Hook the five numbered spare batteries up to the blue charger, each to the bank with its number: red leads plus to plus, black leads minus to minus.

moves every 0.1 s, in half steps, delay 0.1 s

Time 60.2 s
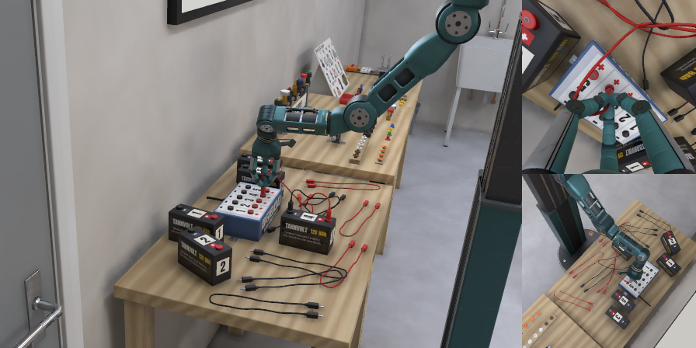C523 R513692687499600500496500400001t500492654i507504654m491505653e575621654

R502532501
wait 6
R503532499
hold
R505532498
hold
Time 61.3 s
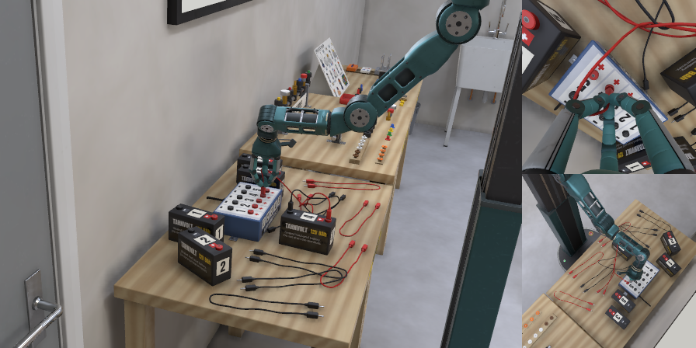C523 R513692687498600500496500400001t500492654i507504654m491505653e575622654

hold
hold
R497506501500500500500
R498506499t500508495i490494493m510494494
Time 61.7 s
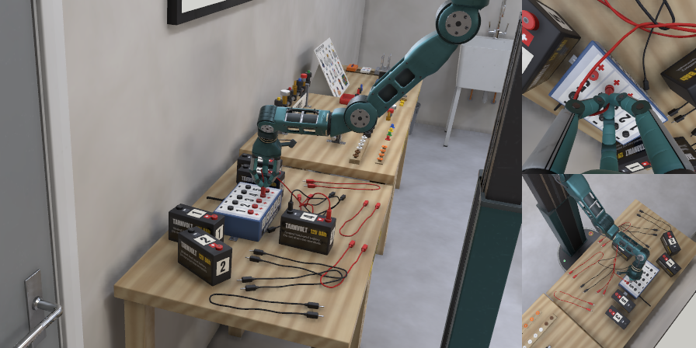C523 R514692687498600500496500400000t500492654i507504654m491505654e576622654

Rt500497498i502501497m500500497
R500504500t500488499i510506498m492505499
R500498500t500487500i512507499m490506500
R500486500t500487500i512507500m490506501
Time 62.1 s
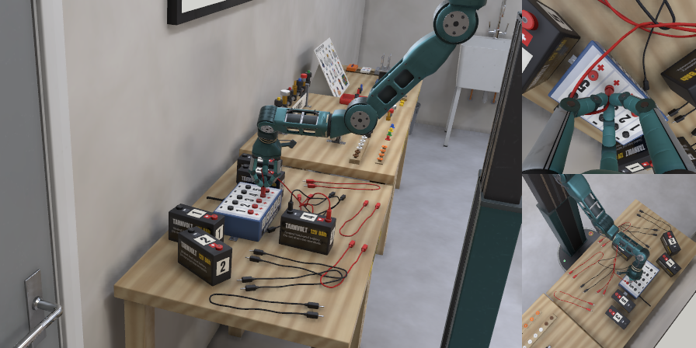C523 R514692687498600500496500400015t500483652i513507652m486508652e577623653

R498466499t500491500i506503501m495503501
R500448500
R502428501
R503424497502498501500
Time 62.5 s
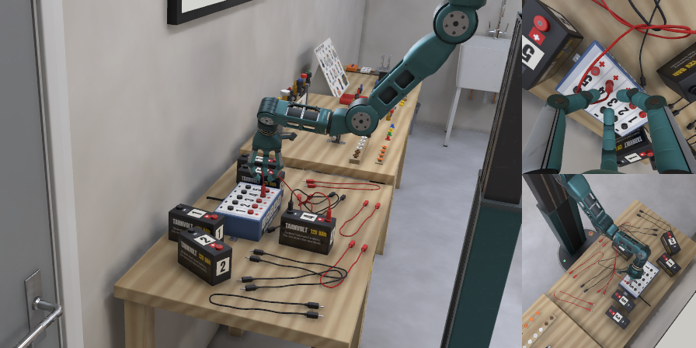C523 R513682687498600500496500400029t500475652i519511653m481511653e578624653

R503452488506492511500
R504494476506484520500t500502500
R505532454501482522500t500504500
R509554440498482519500
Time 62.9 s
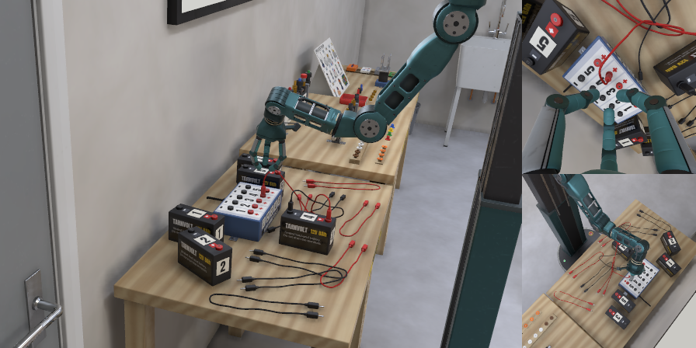C523 R514677684489599503503504400029t500475652i519511653m481511653e583627651

R528562445509480504500
R553562460520476489500
R567564481522480479500
R572570494517486477500
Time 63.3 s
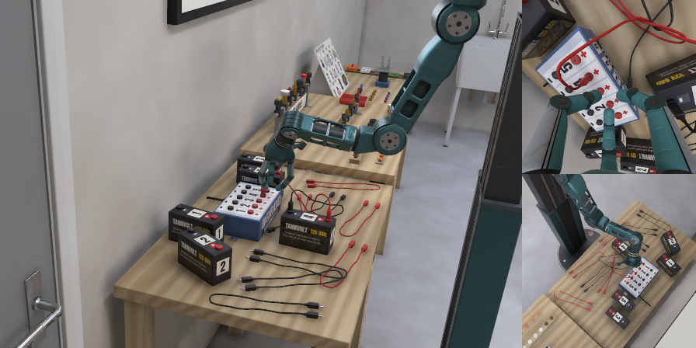C523 R523691673490599511520513403027t500478652i519511653m481511653e598634644

R561580496503494479500
R542582488488498484500
R514564482480502491500
R494538480480504500500
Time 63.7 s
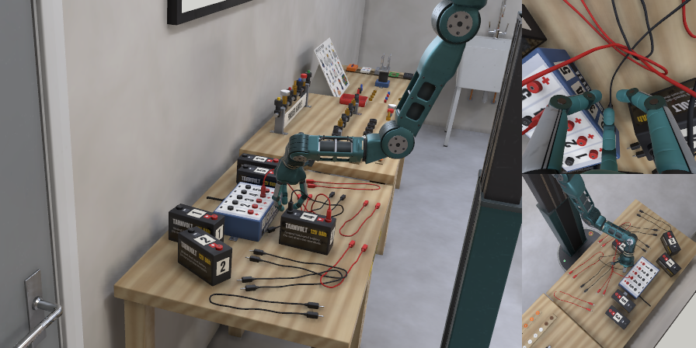C523 R532706671501600506524506403027t500478652i519511653m481511653e600635644

R489518486488504503500
hold
R498500499
hold
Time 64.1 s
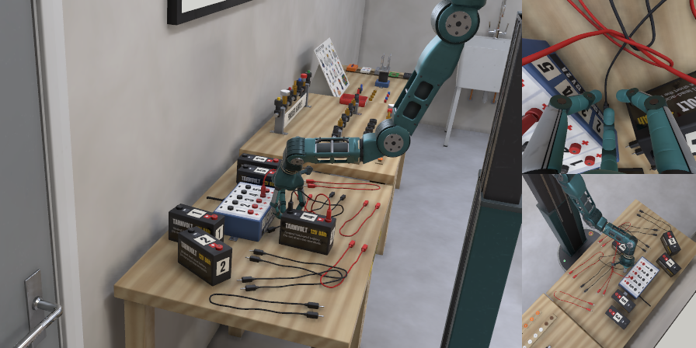C523 R531709669500600501522501402027t500478652i519511653m481511653e598634644

hold
hold
R500522500498500499500
R502544501
R502548501
